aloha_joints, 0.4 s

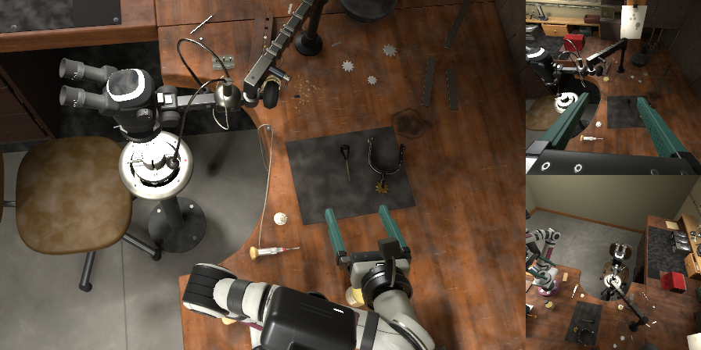R joints 114 -48 126 -6 154 25, 180 -63 1369, 84 -2 -53, -4 -100 -3, 80. Camera -22 175 2221, 32 -10 -94, -13 -99 6
[1.985, -0.845, 2.206, -0.097, 2.689, 0.440, 1.00]

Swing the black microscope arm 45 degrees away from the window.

[2.000, -0.765, 2.278, -0.098, 2.647, 0.314, 1.00]
